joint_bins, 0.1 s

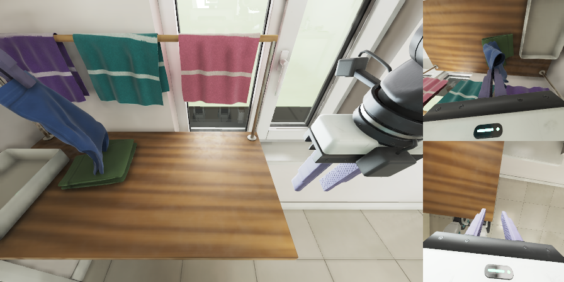R joints 121 57 -93 134 -71 93 -102, 334 -201 192, 17 0 -98, 0 -100 0, 46. L joints 127 58 -97 67 -73 106 -159, 508 422 327, 21 -16 -96, -11 98 -19, 6. Torso joints 272. Base. Head 0 42. Camera 154 0 468, 74 0 -67, 0 -100 0

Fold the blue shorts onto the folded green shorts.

128 128 128 128 128 128 128 92 130 127 129 124 128 129 126 14 128 128 128 128 128 128
